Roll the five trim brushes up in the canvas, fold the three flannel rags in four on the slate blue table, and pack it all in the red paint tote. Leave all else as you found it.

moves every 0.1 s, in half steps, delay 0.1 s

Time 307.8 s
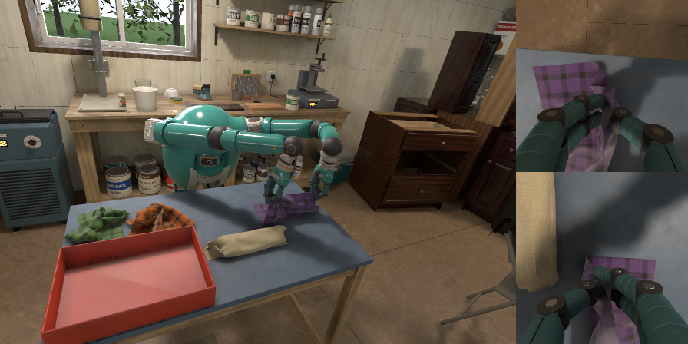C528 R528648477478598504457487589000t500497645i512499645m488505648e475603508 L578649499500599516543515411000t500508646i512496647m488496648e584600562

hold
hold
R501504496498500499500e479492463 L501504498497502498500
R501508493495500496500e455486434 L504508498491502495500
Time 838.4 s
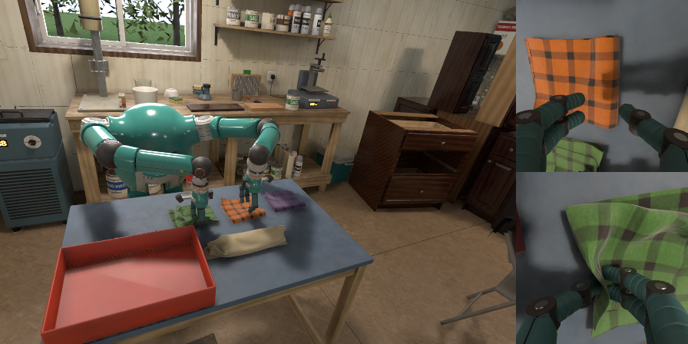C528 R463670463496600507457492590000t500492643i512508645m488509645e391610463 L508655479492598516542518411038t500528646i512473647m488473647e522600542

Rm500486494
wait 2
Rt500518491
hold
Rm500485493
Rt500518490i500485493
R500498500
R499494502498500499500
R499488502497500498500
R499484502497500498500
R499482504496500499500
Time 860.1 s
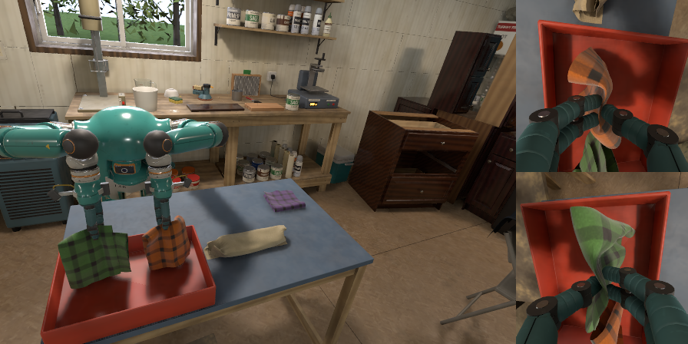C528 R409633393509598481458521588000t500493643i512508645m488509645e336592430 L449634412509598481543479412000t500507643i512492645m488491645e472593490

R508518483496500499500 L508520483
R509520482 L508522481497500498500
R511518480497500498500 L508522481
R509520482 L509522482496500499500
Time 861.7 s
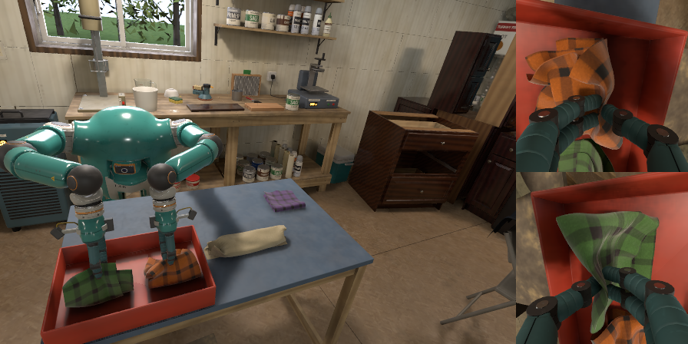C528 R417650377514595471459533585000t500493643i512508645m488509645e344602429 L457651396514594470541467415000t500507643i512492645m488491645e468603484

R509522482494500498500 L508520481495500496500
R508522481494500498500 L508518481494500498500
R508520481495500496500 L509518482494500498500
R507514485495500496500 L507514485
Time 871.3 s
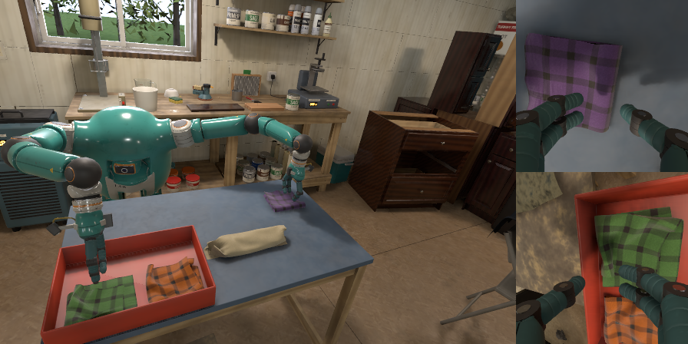C528 R421641370519590460461544581037t500472646i512527647m488527647e346599430 L552655504498600505543506410041t500529646i512471647m488471647e507601558

hold
L500502500
L500508500
L500514500
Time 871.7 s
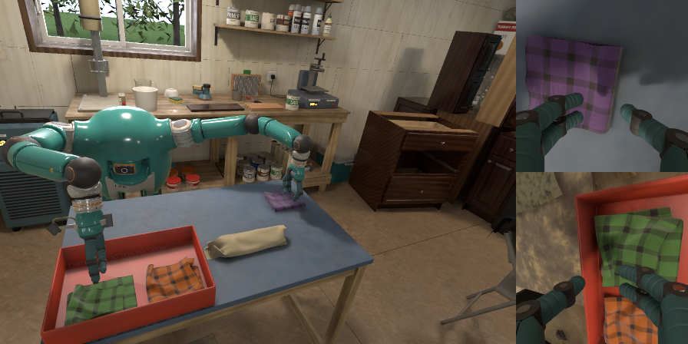C528 R421641370519590460461544581037t500472646i512527647m488527647e346599430 L552655504498600505543506410041t500529646i512471647m488471647e507601558

L500520500
L502526501
L503530500e498496499
L502532501e501496496
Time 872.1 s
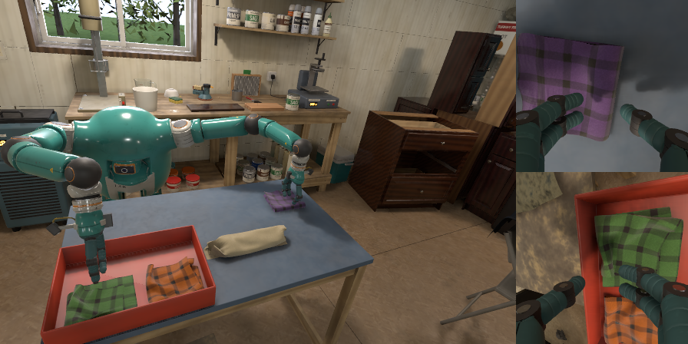C528 R421641370519590460461544581037t500472646i512527647m488527647e346599430 L553660504498600506544506410041t500529646i512471647m488471647e507602558

L500530500e501502498
L500530500e502510501
L500524500e502508501
L500516500
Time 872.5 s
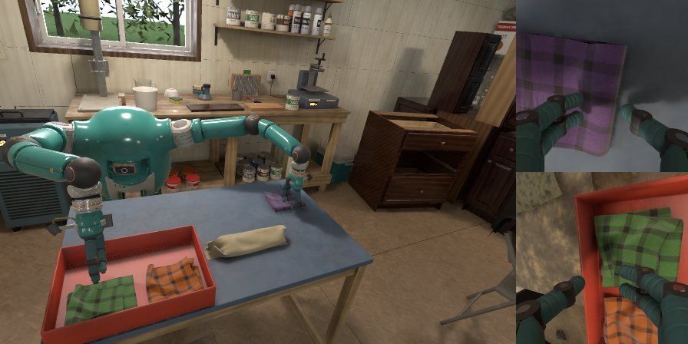C528 R421641370519590460461544581037t500472646i512527647m488527647e346599430 L553666504498600506543506410041t500529646i512471647m488471647e507602558

L500508500
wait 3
L500500500
L500502500
hold
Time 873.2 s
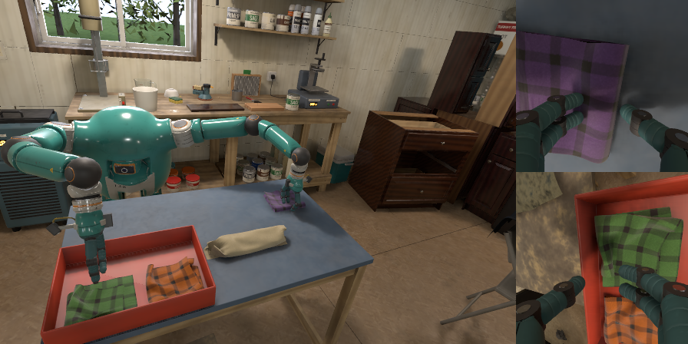C528 R421641370519590460461544581037t500472646i512527647m488527647e346599430 L553668504498600505544506410041t500529646i512471647m488471647e507603558

hold
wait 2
L500502500
hold
hold
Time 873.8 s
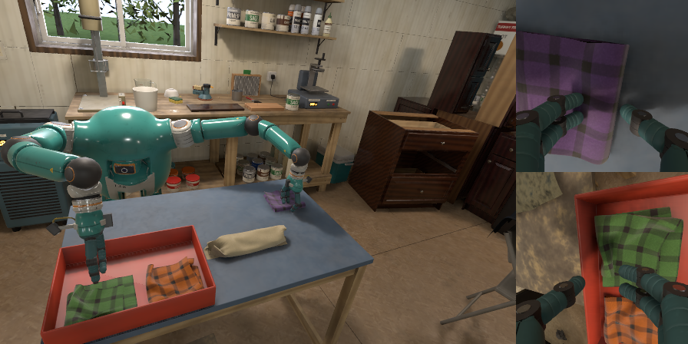C528 R421641370519590460461544581037t500472646i512527647m488527647e346599430 L553668504498600505544506410041t500529646i512471647m488471647e507603558

hold
L500502500
hold
hold
Lt500501500
hold
hold
L500502500
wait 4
Lt500499500i500502500m500502500
L499500504497500500500t500496499i500503499m500503499
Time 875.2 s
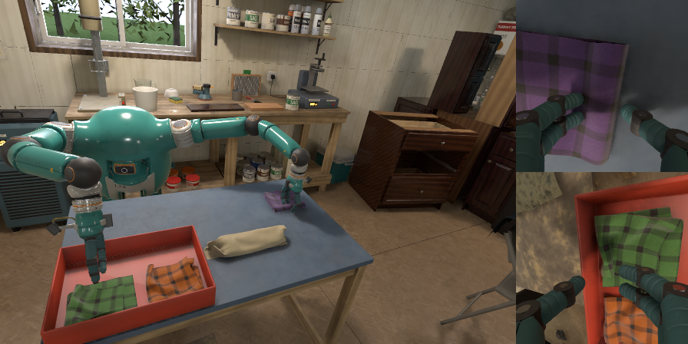C528 R421641370519590460461544581037t500472646i512527647m488527647e346599430 L553669504498600505544506410042t500530645i512471647m488471647e507603558

L498500506t500489497i500509498m500508498
L498500506500500500500t500486496i500511497m500510497
L498500503t500482494i500514496m500514496
L499500504t500482493i500515496m500515496
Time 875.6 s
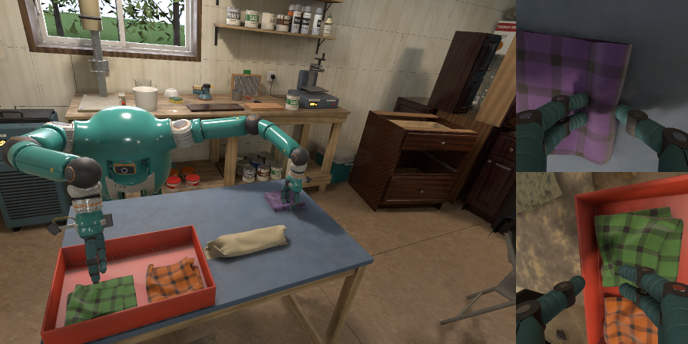C528 R421641370519590460461544581037t500472646i512527647m488527647e346599430 L552669505498600504544505410025t500520643i512479645m488478645e507603559

L499500504t500487495m500512497
L498500506502500501500t500493499i500507499m500508499
L496500505t500500502i500503500m500504500
L498500503t500501503i500501501m500502501
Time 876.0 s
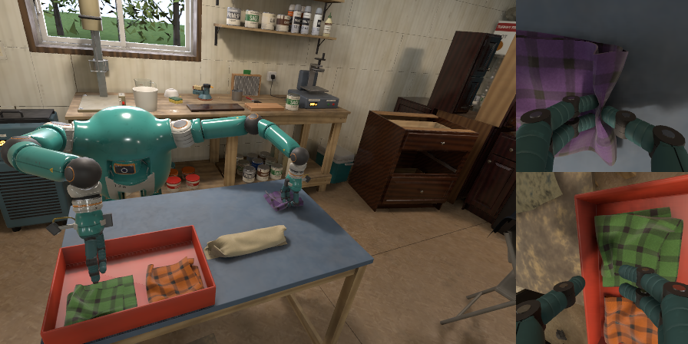C528 R421641370519590460461544581037t500472646i512527647m488527647e346599430 L552669506497600505544506410002t500507639i512489643m488488643e507603560

L499502504t500502503m500501501
L498502506503500500500i500501501m500501501
L498502506
L499500504502500501500t500500501i500500501m500500501
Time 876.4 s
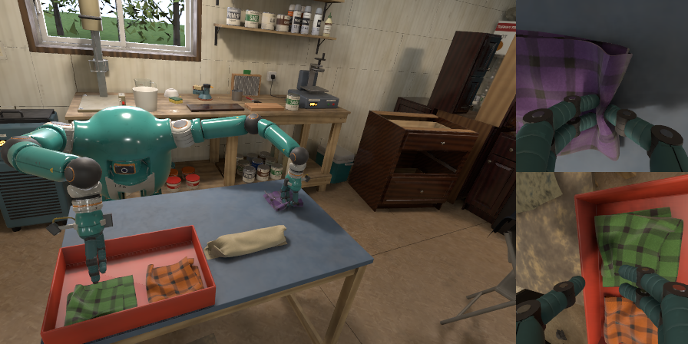C528 R421641370519590460461544581037t500472646i512527647m488527647e346599430 L551669507497600506544507410005t500511643i512489644m488488645e507602561

Lt500501501i500499501
Lt500502501m500499501
Li500499501
Lt500496498i500503499m500504499
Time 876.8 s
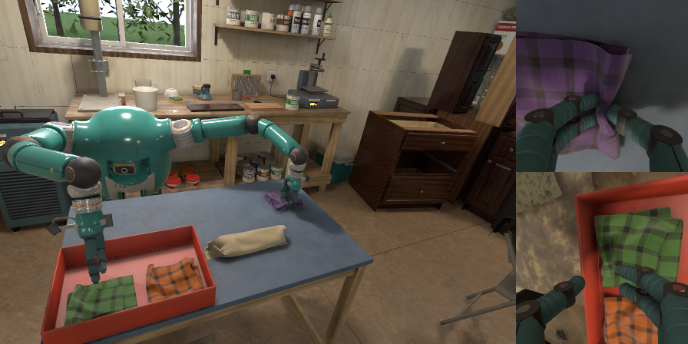C528 R421641370519590460461544581037t500472646i512527647m488527647e346599430 L551669508497600507543507410007t500513644i512488645m488488646e507602561

Lt500487495i500509497m500510497
Lt500480490i500515493m500515493
Li500514494m500515493
L500502500i500514494
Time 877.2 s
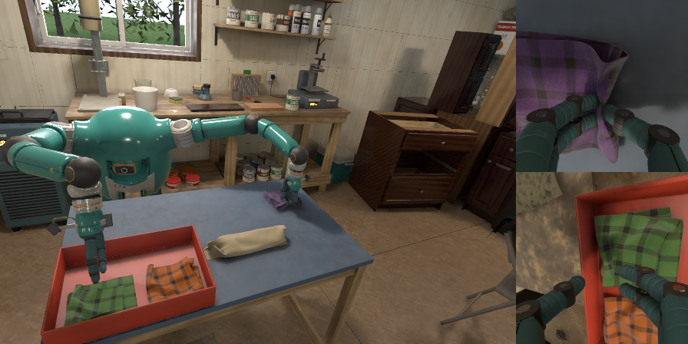C528 R421641370519590460461544581037t500472646i512527647m488527647e346599430 L551668508497600507543508410000t500508643i512491645m488490645e507602561

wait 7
L500498500
L500492500498500499500
L499486502496500499500
L499480502494500498500
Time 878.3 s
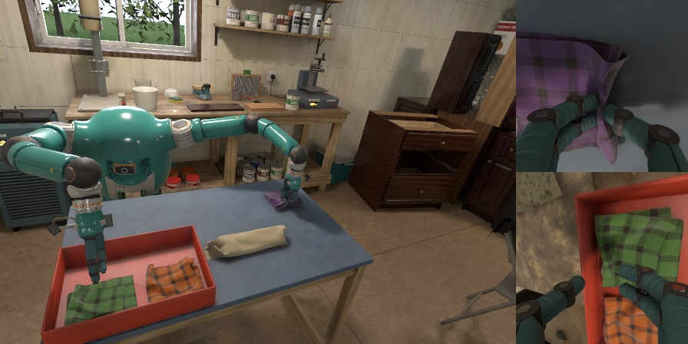C528 R421641370519590460461544581037t500472646i512527647m488527647e346599430 L551667508497600506543507410000t500508643i512491645m488490645e507602561

L500478503
L499478502497500498500
L500478503494500498500
L500478503
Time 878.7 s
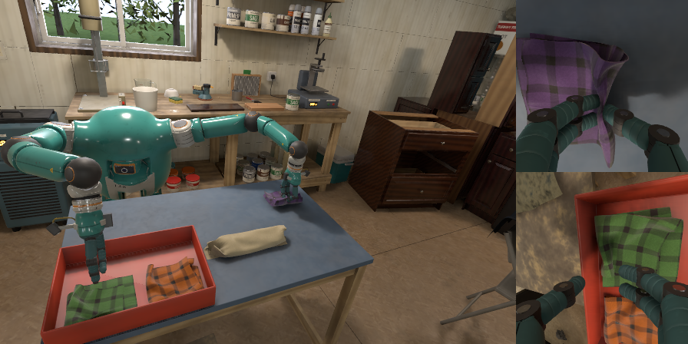C528 R421641370519590460461544581037t500472646i512527647m488527647e346599430 L551663508499600503544503410000t500508643i512491645m488490645e506601564

L499482502497500498500
L499488502
hold
hold
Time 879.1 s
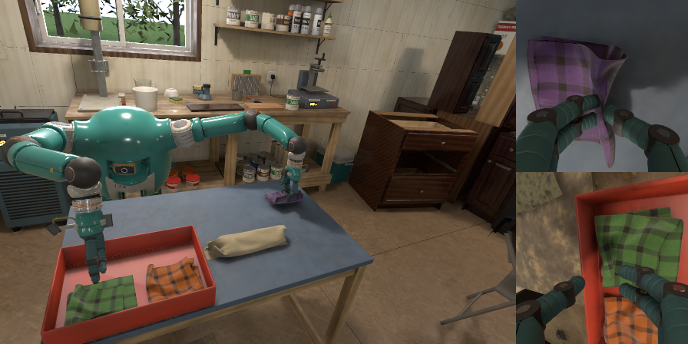C528 R421641370519590460461544581037t500472646i512527647m488527647e346599430 L551659509500600500544500410000t500508643i512491645m488490645e505600567

hold
L499492502497500500500
L496484505
L497476508498500499500
L495470509498500499500
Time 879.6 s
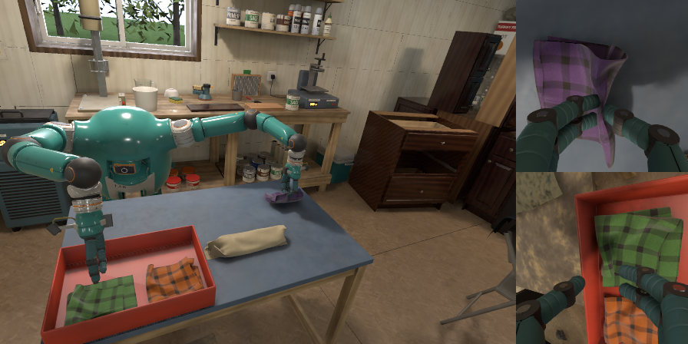C528 R421641370519590460461544581037t500472646i512527647m488527647e346599430 L550657509500600499544499410000t500508643i512491645m488490645e505599568

L494468511497500498500
L493466509496500499500
L493466509496500499500
L493466509
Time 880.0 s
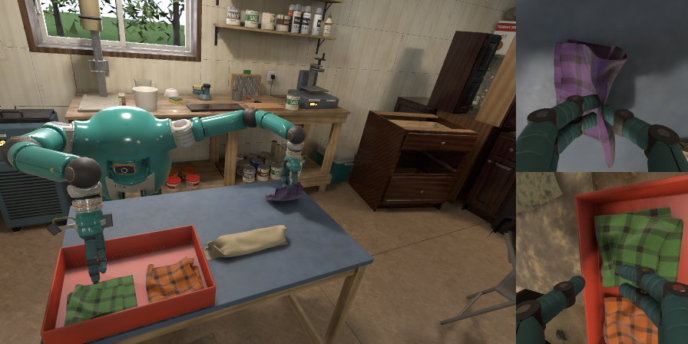C528 R421641370519590460461544581037t500472646i512527647m488527647e346599430 L549650511502600497544496410000t500508643i512491645m488490645e504598572

L492466507498500499500
L492468507497500498500t500484492
L491468505
L492466504497500500500
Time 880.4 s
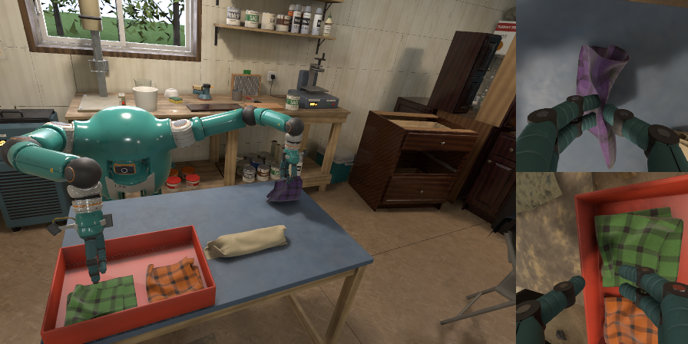C528 R421641370519590460461544581037t500472646i512527647m488527647e346599430 L547643513503600495543494410000t500508643i512491645m488490645e503597575

L490466503497500500500
L490466503496500499500m500515494
L489466501
L486468499498500499500
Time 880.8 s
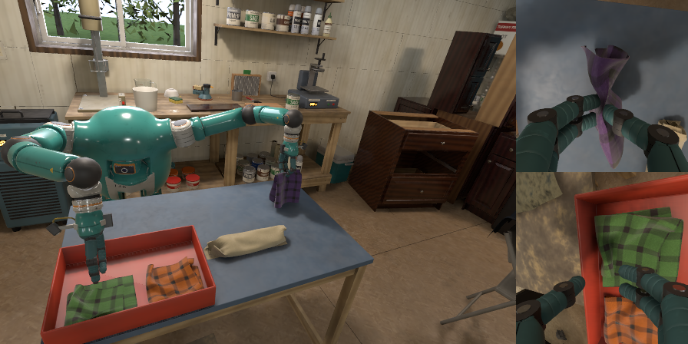C528 R421641370519590460461544581037t500472646i512527647m488527647e346599430 L545636514504600492543491410000t500508643i512491645m488490645e502596576

L484470495498500499500i500514494
L483472492498500499500t500483491
L482474488498500499500
L478476485497500500500
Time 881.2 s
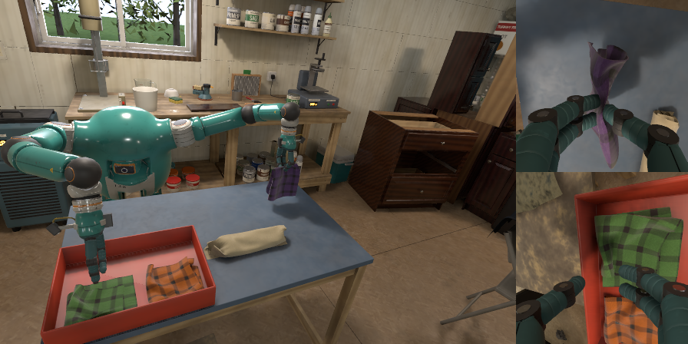C528 R421641370519590460461544581037t500472646i512527647m488527647e346599430 L541629512505599491543490410000t500508643i512492645m488490645e502596576

L478478483497500500500
L478480483
L478480483498500499500
L478482480
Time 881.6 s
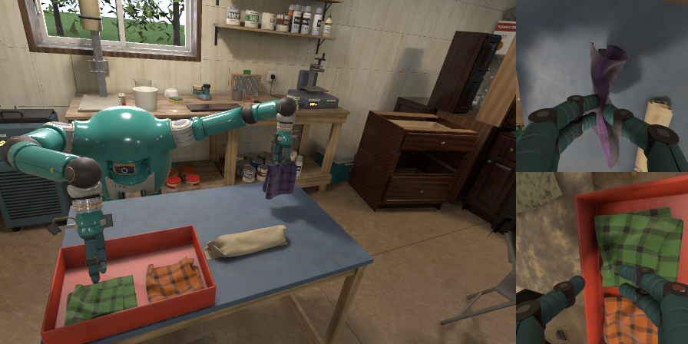C528 R421641370519590460461544581037t500472646i512527647m488527647e346599430 L537624509505599489543488411000t500508643i512492645m488490645e502596575

L478482480
L476482481
L476480481497500500500
L478480483
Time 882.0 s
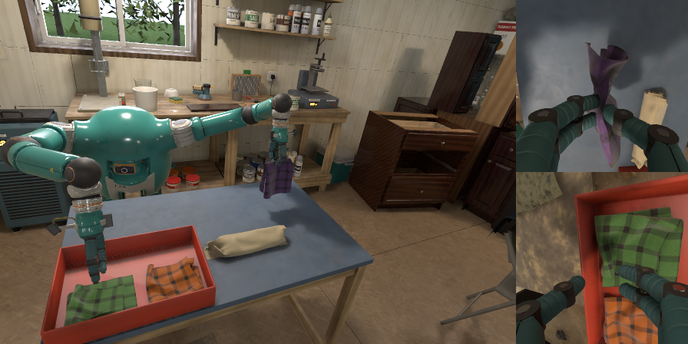C528 R421641370519590460461544581037t500472646i512527647m488527647e346599430 L532620504506599489543487411000t500508643i512492645m488490645e503595572

L483486486
L487490487498500499500
hold
L498498499
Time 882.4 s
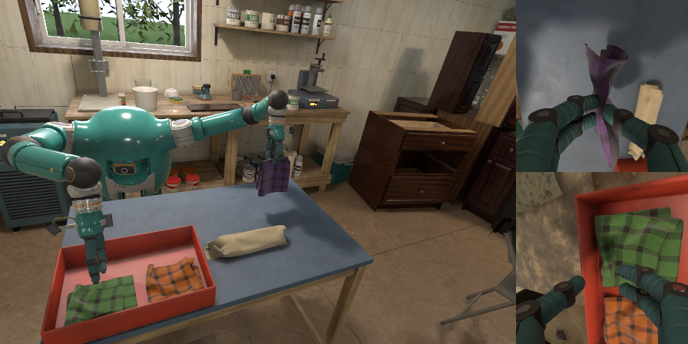C528 R421641370519590460461544581037t500472646i512527647m488527647e346599430 L529617501506599487543486411000t500508643i512492645m488490645e503595570

hold
hold
hold
hold
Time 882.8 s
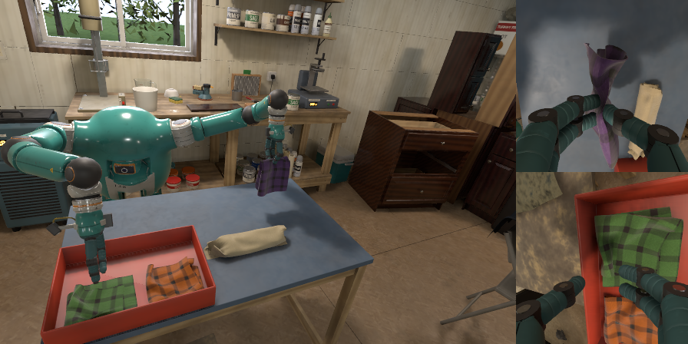C528 R421641370519590460461544581037t500472646i512527647m488527647e346599430 L528617501506599487543486411000t500508643i512492645m488490645e503595570

hold
hold
hold
hold
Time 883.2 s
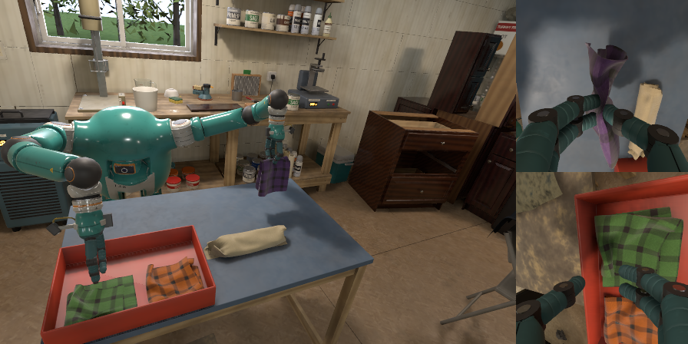C528 R421641370519590460461544581037t500472646i512527647m488527647e346599430 L529617502506599487543486411000t500508643i512492645m488490645e503595570

hold
hold
hold
hold
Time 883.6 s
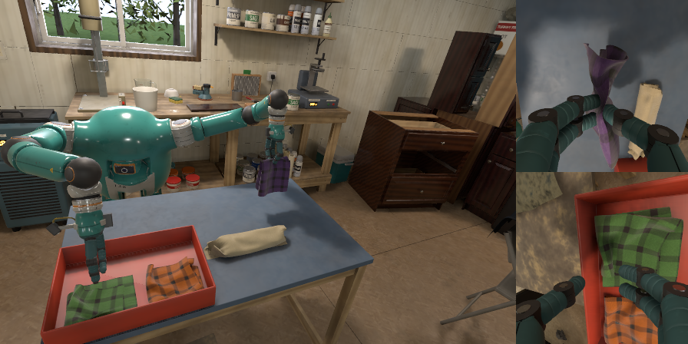C528 R421641370519590460461544581037t500472646i512527647m488527647e346599430 L529617502506599487543486411000t500508643i512492645m488490645e503595570

hold
hold
hold
hold
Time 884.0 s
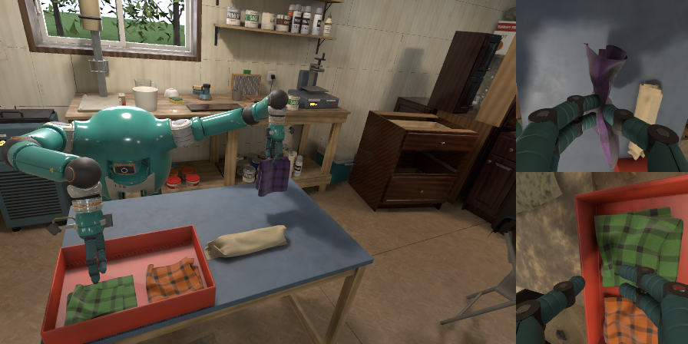C528 R421641370519590460461544581037t500472646i512527647m488527647e346599430 L529617502506599487543486411000t500508643i512492645m488490645e503595570

hold
hold
hold
hold
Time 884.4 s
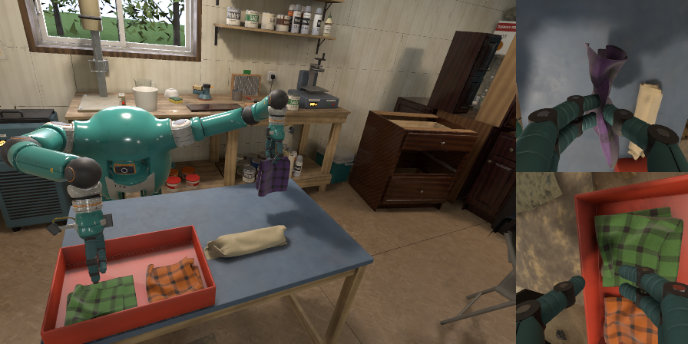C528 R421641370519590460461544581037t500472646i512527647m488527647e346599430 L529617502506599487543486411000t500508643i512492645m488490645e503595570

hold
hold
R493496505502500501500 L490498490
R489492511 L481498479
R481488518504500501500 L471496469
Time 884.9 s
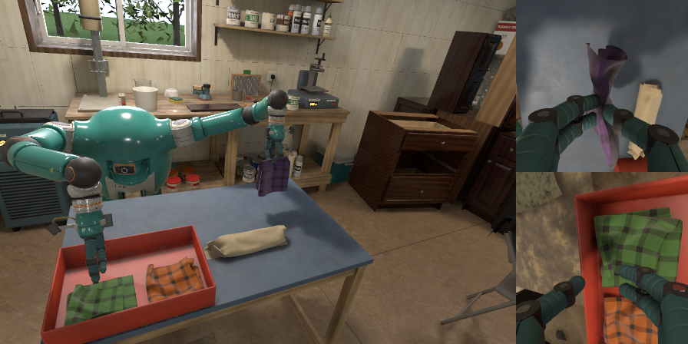C528 R420641370518590461461543581037t500472646i512527647m488527647e346599430 L528617501506599487543486411000t500508643i512492645m488490645e504595569

R474486523508500503500 L464494461
R472484526508500503500 L458494457498500499500
R473484527508500503500t500501500i500499500m500499500 L458496457e501490470
R472484526508500503500 L461496456
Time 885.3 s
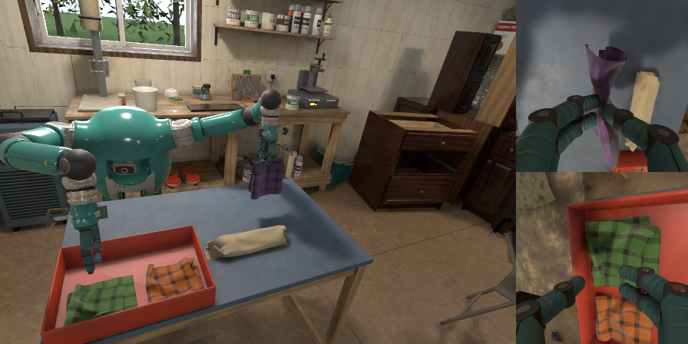C528 R414638376517592465460539583037t500472646i512527647m488527647e338596429 L519616492507599487543485411000t500508643i512492645m488490645e505594562

R470484525509500505500 L461494456
R469488524509500505500 L459496458497500500500
R468488521509500505500 L459494458
R467490520508500503500 L459494458
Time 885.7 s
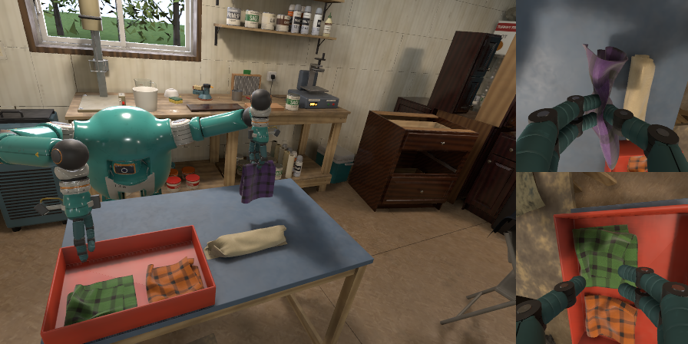C528 R409635380514594470459533585036t500473646i512526647m488526647e334594429 L512615483507599486543485411000t500508643i512492645m488490645e505593556

R465490518509500505500e470490502 L459494455
R465494518509500505500e473488502 L459494455
R468492518510500503500 L459496458498500499500
R472494513508500503500 L459496458
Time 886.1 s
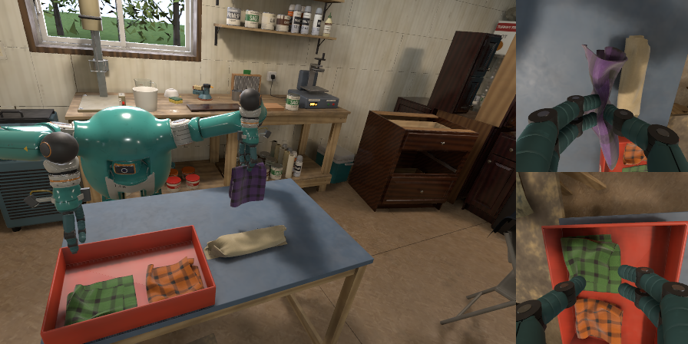C528 R401633385511596476458527587035t500473646i512526647m488526647e328592429 L503614474507599486543484411000t500508643i512492645m488490645e504592547

R478498508506500502500 L459496458
L458496457497500500500
L458496457
L459496458
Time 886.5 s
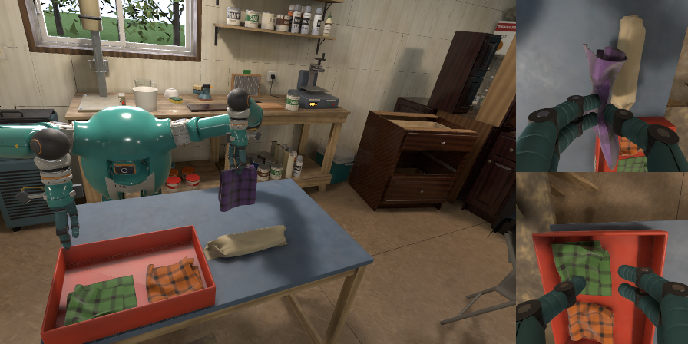C528 R396632387510597480458523588035t500473646i512526647m488526647e325592429 L495613464508599485543483411000t500508643i512492645m488490645e503591537

R500500500 L459498458498500499500e484488459
L459500458497500498500
L459500458496500499500
L459502458
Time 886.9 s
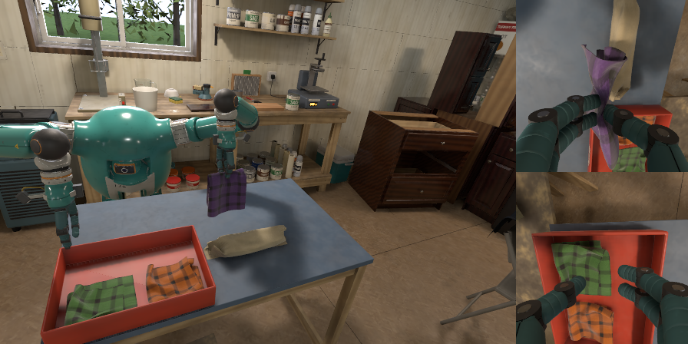C528 R396632387510597480458522588035t500473646i512526647m488526647e325592429 L486612455508598483543481412000t500508643i512492645m488490645e499589528

L458500457497500500500
L457500458
L458500459497500498500
L459502458
